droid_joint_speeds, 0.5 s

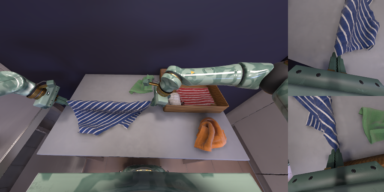R joints 94 32 -103 110 -119 69 -29, 446 -48 894, 7 30 -95, 100 -2 7, 2. L joints 105 81 -117 98 128 -65 -65, 449 420 893, 17 -38 -91, -99 -6 -16, 2. Torso joints 310. Base. Head 0 52. Camera 152 0 1338, 62 0 -79, 0 -100 0

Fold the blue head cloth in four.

[-0.10, -0.20, -0.04, -0.53, 0.12, -0.05, -0.32, 1.00, -0.12, -0.41, -0.12, -0.45, 0.14, 0.22, -0.23, 1.00, -0.002, 0.000, 0.000, 0.000, 0.00, 0.00]
